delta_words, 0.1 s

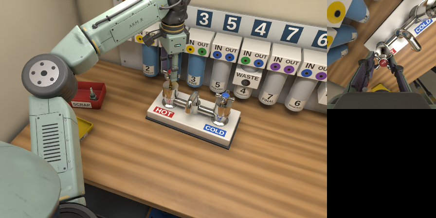R 27 516 659, 0 100 0, 33 0 -94, 37. Camera 689, 1 72 69, 100 -1 0

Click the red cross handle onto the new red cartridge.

R left 1 down 14 close 36
